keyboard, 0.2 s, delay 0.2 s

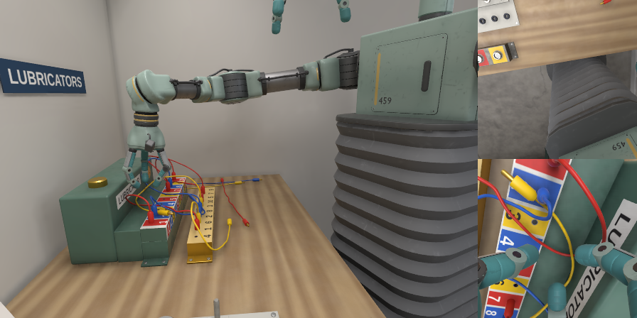R -253 219 695, -11 99 1, -99 -12 12, 38, tips 0 -27 146, 23 13 146, -23 13 147. L 117 -135 557, 0 100 0, -40 0 92, 142, tips 0 82 147, 71 -41 147, -71 -41 147. Base. Camera 384, -1 23 97, 100 3 0

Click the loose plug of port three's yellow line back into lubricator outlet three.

R> d12 r6 w26 e1 l2 z2
